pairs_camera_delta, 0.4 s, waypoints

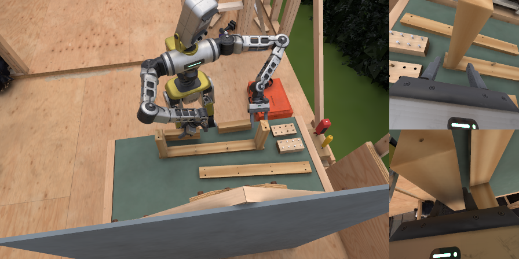R -81 22 1426, -57 47 68, 5 84 -54, 38. L 356 -24 1380, 8 99 11, -100 8 -1, 62. Base. Camera 1317, -4 -52 -85

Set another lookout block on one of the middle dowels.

R: position x=+9 y=-27 z=-46 rotation rx=-12.4 ry=+20.0 rz=+4.7 grip=-16 | L: position x=+0 y=+0 z=+0 | base forward=+0 left=+0 turn_left=+0.0
